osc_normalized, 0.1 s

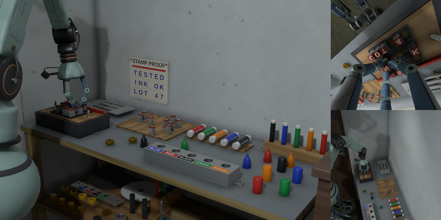R 327 208 97, 2 -15 -99, 81 58 -7, 14, tips 0 -14 147, 12 7 146, -14 8 147. Base. Camera -409 -1071 517, 65 70 -29, 74 -68 1

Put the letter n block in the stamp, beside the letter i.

[-0.002, -0.001, -0.003, 0.000, 0.000, 0.000, 1.00, 0.000, 0.000, 0.000, 0.000, 0.000, 0.000, 0.000, 0.000, 0.000, 0.000, 0.000, 0.000]
